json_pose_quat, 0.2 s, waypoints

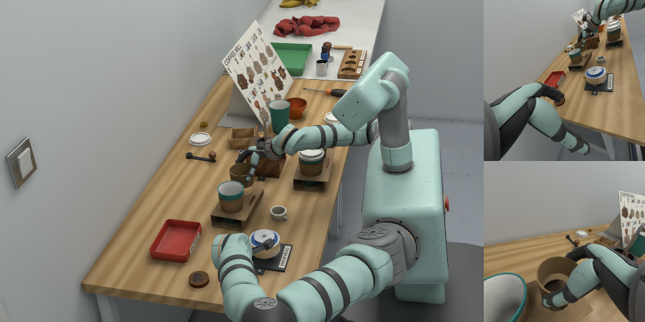R 497 -370 109, 51 34 -79, 56 -83 0, 70, tips 13 -2 104, 18 79 105, 4 81 105. L 386 116 161, -24 -24 -94, -71 71 0, 81, tips 12 11 103, 18 -89 104, 3 -90 105. Base. Camera 72 1201 1182, 22 -81 -54, -97 -22 -6
{"right": {"position": [0.497, -0.370, 0.109], "rotation": [0.094, -0.905, -0.276, -0.311], "gripper": 0.070, "thumb": [0.013, -0.002, 0.104], "index": [0.018, 0.079, 0.105], "middle": [0.004, 0.081, 0.105]}, "left": {"position": [0.386, 0.116, 0.161], "rotation": [0.161, 0.377, -0.910, 0.067], "gripper": 0.081, "thumb": [0.012, 0.011, 0.103], "index": [0.018, -0.089, 0.104], "middle": [0.003, -0.090, 0.105]}, "base": [0.000, 0.000, 0.000]}

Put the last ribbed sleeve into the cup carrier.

{"right": {"position": [0.499, -0.370, 0.097], "gripper": 0.067, "thumb": [0.013, 0.000, 0.104], "index": [0.018, 0.077, 0.105]}, "left": {"thumb": [0.013, 0.011, 0.103], "index": [0.017, -0.090, 0.104]}}
